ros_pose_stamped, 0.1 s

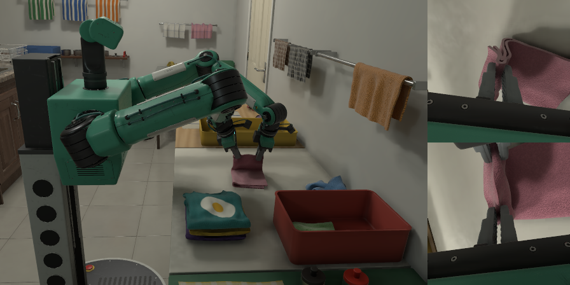R 559 108 81, 42 29 -86, -8 -93 -36, 6. L 642 92 79, -12 35 -93, -9 -94 -34, 10. Base. Camera 315 -1192 610, 11 93 -34, 99 -10 3
right_pose: {position: {x: 0.5589, y: 0.1076, z: 0.0813}, orientation: {x: -0.961, y: 0.078, z: -0.206, w: 0.169}}
right_gripper: {position: 0.0064}
left_pose: {position: {x: 0.6424, y: 0.0915, z: 0.0795}, orientation: {x: -0.982, y: 0.032, z: 0.068, w: 0.176}}
left_gripper: {position: 0.0104}
base: {forward: 0.0000, left: 0.0000, turn_left: 0.000}

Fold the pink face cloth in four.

right_pose: {position: {x: 0.5561, y: 0.0756, z: 0.0770}, orientation: {x: -0.948, y: 0.089, z: -0.206, w: 0.225}}
right_gripper: {position: 0.0057}
left_pose: {position: {x: 0.6383, y: 0.0622, z: 0.0760}, orientation: {x: -0.970, y: 0.027, z: 0.065, w: 0.232}}
left_gripper: {position: 0.0070}
